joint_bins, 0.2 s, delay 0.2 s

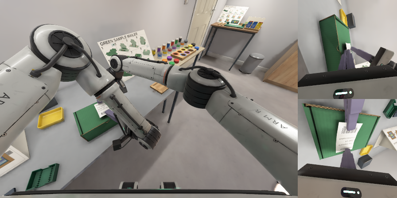R joints 84 -16 -91 44 110 -57 20, 499 263 93, -4 59 -80, -53 67 52, 0. L joints 103 -10 -137 111 76 -112 80, 421 195 91, 57 77 -30, 25 19 95, 0. Torso joints 306. Base. Head 0 48. Camera 148 0 493, 67 0 -74, 0 -100 0

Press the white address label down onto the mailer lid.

128 128 128 128 128 128 128 0 128 128 128 128 128 128 128 24 128 128 128 128 128 128
